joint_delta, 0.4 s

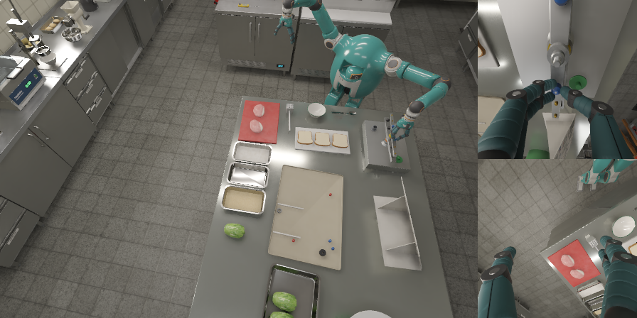R joints -3 147 14 63 -37 106 85, 385 -456 444, 0 0 -100, 0 100 0, 126, tips 0 -75 146, 12 74 147, -12 74 147. L joints 66 100 -49 95 -85 80 134, 468 510 182, 23 7 -97, -47 88 -5, 5, tips 0 13 145, 12 -9 147, -12 -11 146. Torso joints 470. Base. Camera 1850 436 1540, -39 -37 -85, -65 76 -3

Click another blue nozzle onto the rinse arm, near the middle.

R501500500500500501500500 L557406491342531651430495t500494498i500504498m500504498 B500500500
